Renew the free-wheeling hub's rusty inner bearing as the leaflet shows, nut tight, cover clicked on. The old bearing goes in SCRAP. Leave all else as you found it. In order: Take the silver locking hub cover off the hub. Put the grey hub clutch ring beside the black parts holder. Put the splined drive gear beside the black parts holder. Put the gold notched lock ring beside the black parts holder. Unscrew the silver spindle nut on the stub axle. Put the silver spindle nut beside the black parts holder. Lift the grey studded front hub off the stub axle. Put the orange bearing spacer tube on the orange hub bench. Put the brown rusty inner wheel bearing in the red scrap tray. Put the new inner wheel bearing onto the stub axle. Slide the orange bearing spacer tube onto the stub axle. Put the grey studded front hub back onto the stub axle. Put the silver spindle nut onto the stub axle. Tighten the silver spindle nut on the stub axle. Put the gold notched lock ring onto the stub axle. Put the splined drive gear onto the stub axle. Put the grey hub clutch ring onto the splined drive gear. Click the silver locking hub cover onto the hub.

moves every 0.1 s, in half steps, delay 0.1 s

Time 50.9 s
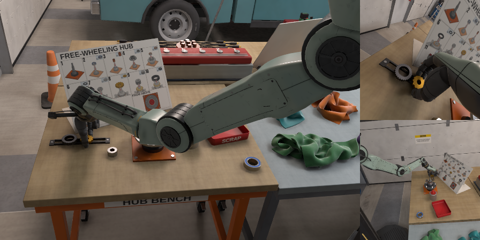C534 R430688492500600500485500599045t520523649i531587650m508588650r486551567e511619417

R502462499t500504500i499498500m500497500r501498511
R516442498500502500500t500510499i499496500m500495499r501499507
R533428498500506500500t500502500i500499500m500499500r501500506
R551426498499510498500t500501500i501500500m500499500r500500502
R567434496499512498500i500499500
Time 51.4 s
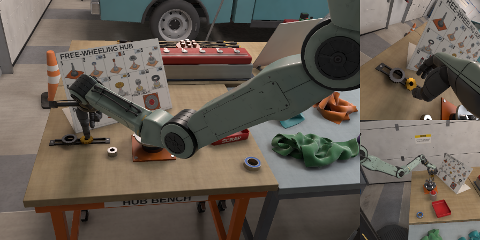C534 R434676492499600500487499599042t520526648i530588650m508588650r487548579e515622416

R577440494499514498500
R581444495499516498500
R584448496499516498500
R586454495497516499500
R588458496497518497500
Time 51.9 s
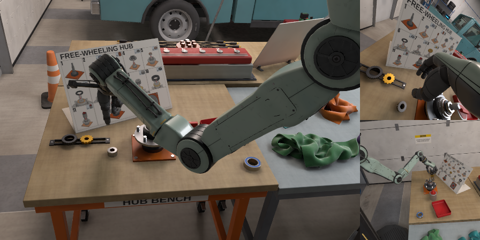C534 R457658490499600501502499600044t519525649i531587650m508588650r487548580e527632412

R590460496499516496500
R592464495499514498500
R594472494499514498500
R587488497499512498500
R574508497499510496500
